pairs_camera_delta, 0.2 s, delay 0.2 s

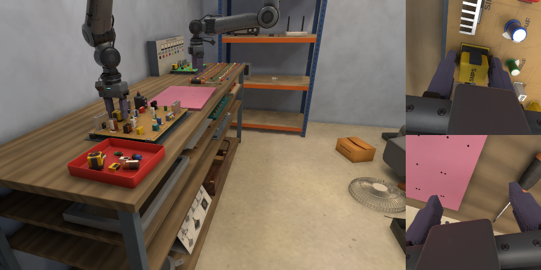R -30 -366 1371, 2 90 43, -31 -41 86, 94. L -315 -75 934, 4 91 42, 96 9 -27, 46. Base. Camera 1127, -3 -90 -43

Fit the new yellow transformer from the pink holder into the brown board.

R: position x=+0 y=+0 z=+0 | L: position x=+0 y=-15 z=-9 rotation rx=-0.2 ry=-0.1 rz=+0.0 | base forward=+0 left=+0 turn_left=+0.0
